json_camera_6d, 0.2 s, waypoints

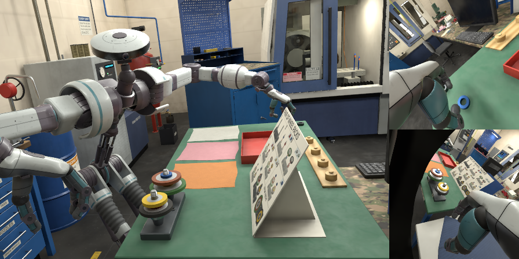R -290 179 657, 11 96 27, 80 -25 55, 58, tips 21 18 154, 30 97 155, 6 97 155. L 500 -67 1790, 13 96 26, -91 1 41, 29, tips 24 -24 133, 24 -92 136, 9 -55 93. Base. Camera 546, -11 -95 -28
{"right": {"position": [-0.290, 0.179, 0.657], "rotation": [-0.595, -0.156, 0.788, 0.796, -0.245, 0.553], "gripper": 0.058, "thumb": [0.021, 0.018, 0.154], "index": [0.030, 0.097, 0.155], "middle": [0.006, 0.097, 0.155]}, "left": {"position": [0.500, -0.067, 1.790], "rotation": [-0.388, 0.295, -0.873, -0.913, 0.011, 0.409], "gripper": 0.029, "thumb": [0.024, -0.024, 0.133], "index": [0.024, -0.092, 0.136], "middle": [0.009, -0.055, 0.093]}, "base": [0.000, 0.000, 0.000]}

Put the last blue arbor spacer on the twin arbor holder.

{"right": {"position": [-0.290, 0.180, 0.656], "rotation": [-0.595, -0.156, 0.788, 0.796, -0.245, 0.553], "gripper": 0.059, "thumb": [0.022, 0.018, 0.154], "index": [0.030, 0.097, 0.155], "middle": [0.006, 0.097, 0.155]}, "left": {"position": [0.502, -0.066, 1.793], "rotation": [-0.386, 0.298, -0.873, -0.913, 0.013, 0.409], "gripper": 0.029, "thumb": [0.024, -0.025, 0.133], "index": [0.024, -0.092, 0.136], "middle": [0.009, -0.055, 0.093]}, "base": [0.000, 0.000, 0.000]}
